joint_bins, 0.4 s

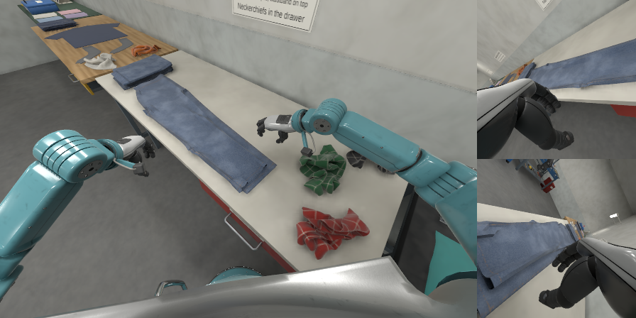R joints 50 49 -50 108 55 -50 -12, 544 -184 967, 36 -3 -93, 55 81 19, 50, tips 15 14 124, 21 79 125, 4 79 125. L joints 33 42 -30 131 27 -92 43, 463 219 987, 9 0 -100, -99 5 -9, 50, tips 15 -14 124, 21 -79 125, 4 -79 125. Torso joints 341. Base. Head -8 52. Camera 131 -10 1389, 61 -9 -79, -14 -99 0

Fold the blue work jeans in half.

138 123 134 118 170 86 124 133 128 128 128 128 128 128 128 128 128 128 128 128 128 128 127 128 133 128 128 128 128 128 128 128 128 128 127 128 128 128 128 128
